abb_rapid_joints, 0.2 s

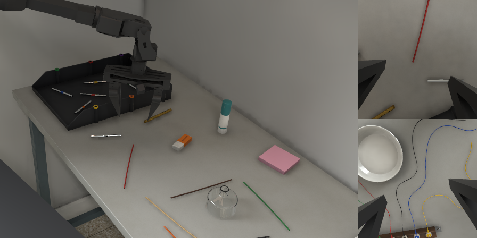R joints -45 5 101 0 77 -41, 314 -725 209, -4 4 -100, 8 100 4, 66. L joints 36 42 62 5 79 74, 474 147 105, -10 -4 -99, -63 78 3, 66. Camera -118 -470 665, 65 52 -55, 67 -73 9
T_ROB_R: MoveAbsJ [-45.2,4.5,101.3,0.2,77.4,-40.6], vmax, fine, tool0;
T_ROB_R: g_MoveTo 66.0;
T_ROB_L: MoveAbsJ [36.0,42.3,62.1,5.3,79.0,73.9], vmax, fine, tool0;
T_ROB_L: g_MoveTo 66.0;

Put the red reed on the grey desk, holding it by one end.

Stop;
